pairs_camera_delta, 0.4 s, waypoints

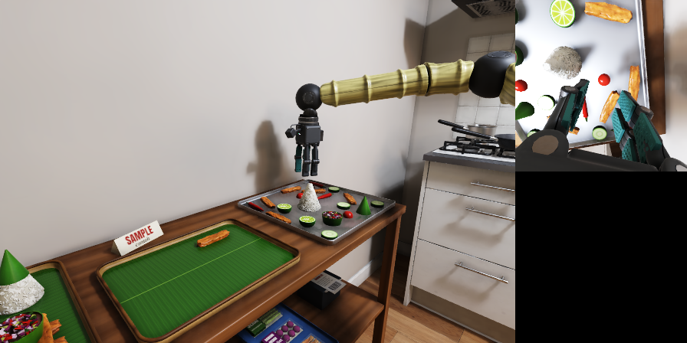R 162 -9 956, 0 97 26, -25 -25 93, 48. Camera 1195, 0 -97 -26

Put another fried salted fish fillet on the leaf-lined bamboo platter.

position x=+36 y=+15 z=+47 rotation rx=+0.4 ry=+4.9 rz=+1.1
